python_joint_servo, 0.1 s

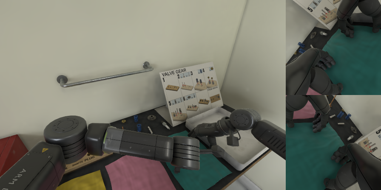R joints 79 42 -66 82 90 -64 -29, 590 -168 18, 0 0 -100, 47 88 0, 52, tips 15 13 124, 21 80 126, 4 81 125, -12 81 122, -27 83 109. L joints 95 8 -94 99 48 -93 101, 504 -51 18, 1 0 -100, -99 -17 -1, 52, tips 15 -13 124, 21 -80 125, 4 -81 125, -12 -81 122, -28 -83 109. Torso joints 191. Base. Head 9 20. Camera 166 12 500, 86 14 -48, 15 -99 -2
right.servo_j([1.371, 0.726, -1.158, 1.428, 1.579, -1.124, -0.506])
right.gripper.move(0.052)
right.move_thumb(0.015, 0.013, 0.124)
right.move_index(0.021, 0.080, 0.126)
right.move_middle(0.004, 0.081, 0.125)
right.move_ring(-0.012, 0.081, 0.122)
right.move_little(-0.027, 0.083, 0.109)
left.servo_j([1.651, 0.141, -1.647, 1.721, 0.846, -1.621, 1.765])
left.gripper.move(0.052)
left.move_thumb(0.015, -0.013, 0.124)
left.move_index(0.021, -0.080, 0.125)
left.move_middle(0.004, -0.081, 0.125)
left.move_ring(-0.012, -0.081, 0.122)
left.move_little(-0.028, -0.083, 0.109)
torso.move(0.191)
base.move(0.000, 0.000, 0.000)
head.move(0.148, 0.351)

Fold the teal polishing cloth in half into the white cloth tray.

right.servo_j([1.366, 0.730, -1.168, 1.427, 1.586, -1.105, -0.504])
left.servo_j([1.642, 0.141, -1.654, 1.718, 0.837, -1.616, 1.768])
